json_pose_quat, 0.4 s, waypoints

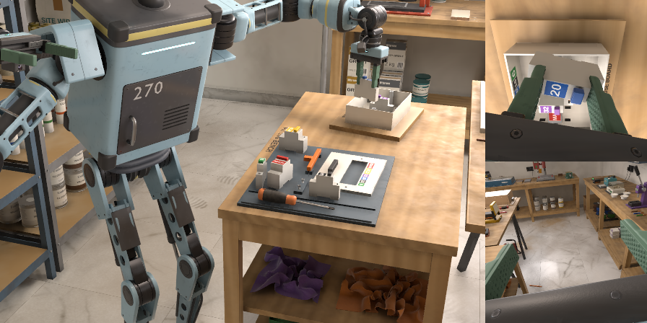R 372 -436 1333, 91 40 -7, 41 -90 15, 110. L 298 653 1021, 0 -1 -100, -99 -12 0, 44. Base. Camera 1532 -961 1678, -68 60 -43, 66 75 -1
{"right": {"position": [0.372, -0.436, 1.333], "rotation": [0.091, -0.701, -0.204, -0.677], "gripper": 0.110}, "left": {"position": [0.298, 0.653, 1.021], "rotation": [0.002, 0.749, -0.663, 0.005], "gripper": 0.044}, "base": [0.000, 0.000, 0.000]}

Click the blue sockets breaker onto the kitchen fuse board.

{"right": {"position": [0.372, -0.435, 1.333]}, "left": {"position": [0.298, 0.727, 0.994], "rotation": [-0.002, 0.816, -0.577, 0.003], "gripper": 0.034}}
